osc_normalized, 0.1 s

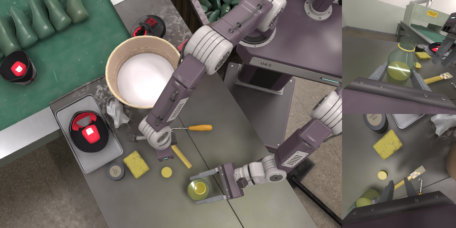R 487 -356 72, 1 12 -99, -87 -49 -7, 33. L 586 -221 53, 45 -78 -43, -87 -50 0, 70. Camera 674 -281 1192, -27 -8 -96, -27 96 -1

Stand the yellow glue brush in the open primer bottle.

[-0.049, -0.010, 0.002, 0.017, 0.021, -0.258, 0.39, 0.000, 0.000, 0.000, 0.000, 0.000, 0.000, -0.08]
